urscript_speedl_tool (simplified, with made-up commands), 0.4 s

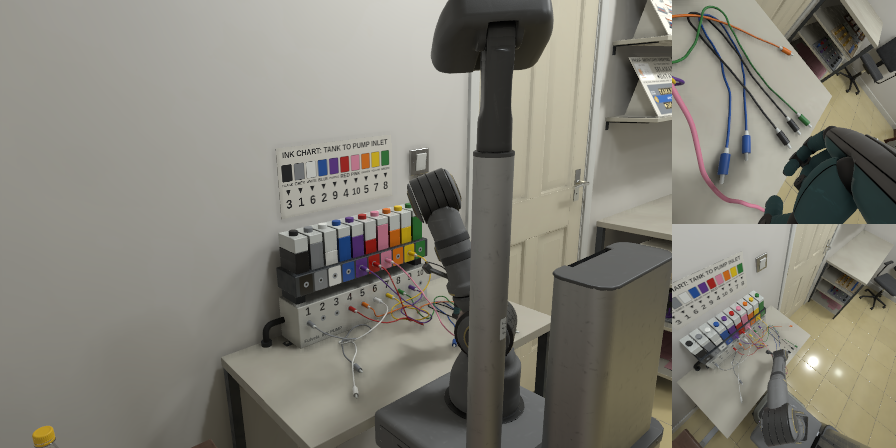R 308 601 1185, -17 97 -17, 81 24 54, 14, tips 14 21 91, 14 58 92, 5 37 62. Base. Camera 696, -1 26 96, 100 5 0

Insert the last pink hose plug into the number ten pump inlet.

speedl(in_tool([-0.040, 0.023, 0.126, -0.45, -0.50, 0.02]), a=5)
rq_move(211)
set_thumb([0.000, 0.000, 0.000])
set_index([0.000, 0.000, 0.000])
set_middle([0.000, 0.000, 0.000])
set_base([0.000, 0.000, 0.000])
